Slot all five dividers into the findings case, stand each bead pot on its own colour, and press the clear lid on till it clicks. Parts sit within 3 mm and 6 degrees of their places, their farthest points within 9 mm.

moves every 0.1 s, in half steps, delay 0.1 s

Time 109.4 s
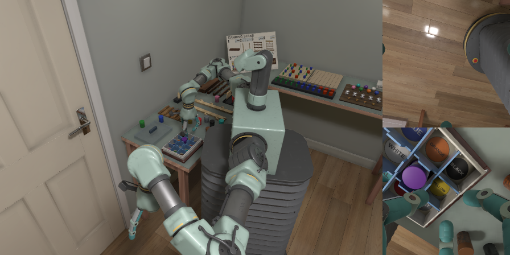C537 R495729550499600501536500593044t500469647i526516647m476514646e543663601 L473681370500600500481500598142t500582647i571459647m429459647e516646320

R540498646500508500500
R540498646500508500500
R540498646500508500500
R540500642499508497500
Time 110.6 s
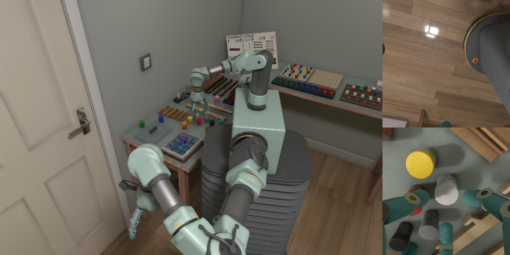C537 R507733593500600499544501590045t500469647i526515647m474515647e575659603 L473681370500600500481500598142t500582647i571459647m429459647e516646320

hold
R503506499
R503514499
R503520499
R501520498
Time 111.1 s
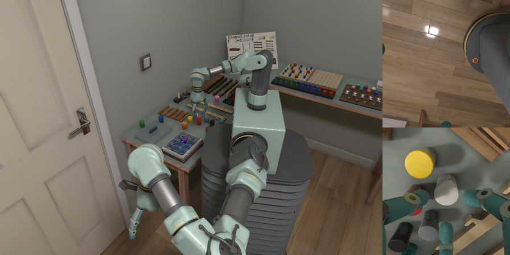C537 R507734593500600500544500590045t500469647i526515647m474515647e575659603 L473681370500600500481500598142t500582647i571459647m429459647e516646320

R501514498
hold
hold
hold
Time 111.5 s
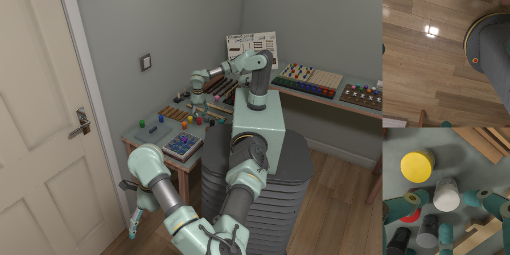C537 R507737593500600500544500590045t500469647i526515647m474515647e575660603 L473681370500600500481500598142t500582647i571459647m429459647e516646320

hold
Rt500509500i492495500m507496500
Rt500502499i497498499m503498499
Rt500506498i492495497m508496497
Rt500505500i495497500m504497500
